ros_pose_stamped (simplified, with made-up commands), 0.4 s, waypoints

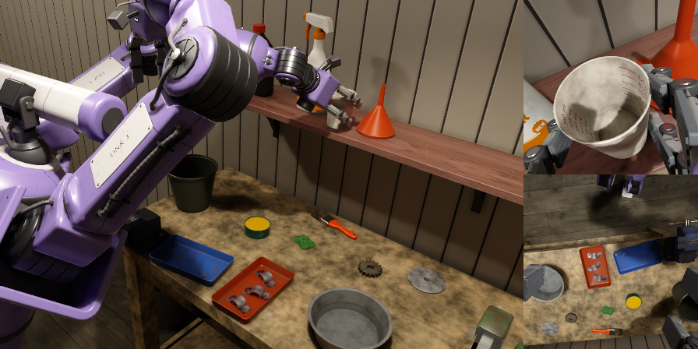R 338 -5 586, 0 0 -100, 0 100 0, 128. L 865 72 446, 81 14 -57, 13 -99 -6, 71. Camera 46 -829 881, 47 74 -48, 85 -52 4
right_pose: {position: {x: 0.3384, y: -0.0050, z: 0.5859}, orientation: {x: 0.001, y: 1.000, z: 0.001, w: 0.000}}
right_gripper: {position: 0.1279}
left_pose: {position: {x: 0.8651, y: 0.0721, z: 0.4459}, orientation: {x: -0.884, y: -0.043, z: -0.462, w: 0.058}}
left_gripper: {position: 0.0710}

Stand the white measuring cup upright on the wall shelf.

right_pose: {position: {x: 0.3381, y: -0.0050, z: 0.5860}, orientation: {x: 0.001, y: 1.000, z: 0.001, w: 0.000}}
right_gripper: {position: 0.1280}
left_pose: {position: {x: 0.8651, y: 0.0720, z: 0.4371}, orientation: {x: -0.885, y: -0.041, z: -0.460, w: 0.057}}
left_gripper: {position: 0.0660}
